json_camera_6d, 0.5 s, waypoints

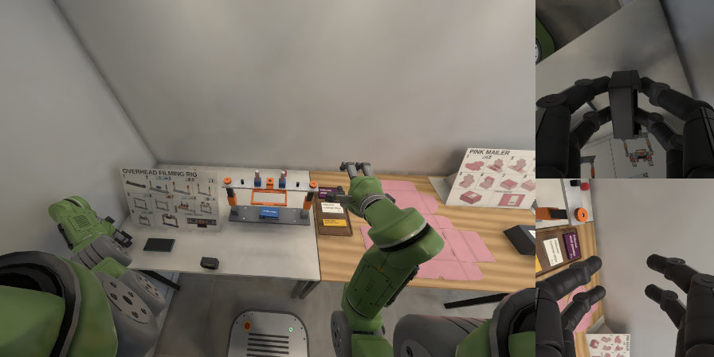R 225 3 530, 6 -35 94, 1 -94 -35, 45, tips 18 -31 147, 18 31 147, -18 31 147, -18 -30 147. L -627 261 798, 0 63 77, -83 -43 35, 24, tips 19 20 146, 18 -20 146, -18 -17 146, -18 15 145. Base. Camera 1660, 0 -64 -77
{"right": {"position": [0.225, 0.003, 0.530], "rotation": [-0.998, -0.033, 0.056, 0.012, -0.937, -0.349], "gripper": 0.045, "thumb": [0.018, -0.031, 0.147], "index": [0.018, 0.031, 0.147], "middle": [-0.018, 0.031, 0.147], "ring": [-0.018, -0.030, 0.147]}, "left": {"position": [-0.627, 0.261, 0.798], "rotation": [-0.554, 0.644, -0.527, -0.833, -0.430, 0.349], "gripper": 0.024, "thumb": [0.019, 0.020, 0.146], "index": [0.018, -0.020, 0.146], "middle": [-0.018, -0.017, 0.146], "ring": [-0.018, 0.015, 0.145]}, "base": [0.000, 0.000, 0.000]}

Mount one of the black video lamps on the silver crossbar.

{"right": {"position": [0.225, 0.003, 0.530], "rotation": [-0.998, -0.034, 0.054, 0.013, -0.937, -0.349], "gripper": 0.046, "thumb": [0.019, -0.030, 0.147], "index": [0.018, 0.031, 0.147], "middle": [-0.018, 0.031, 0.147], "ring": [-0.018, -0.030, 0.147]}, "left": {"position": [-0.626, 0.252, 0.787], "rotation": [-0.554, 0.645, -0.527, -0.833, -0.429, 0.350], "gripper": 0.009, "thumb": [0.019, -0.006, 0.134], "index": [0.018, 0.016, 0.128], "middle": [-0.018, 0.017, 0.128], "ring": [-0.018, -0.017, 0.127]}, "base": [0.000, 0.000, 0.000]}
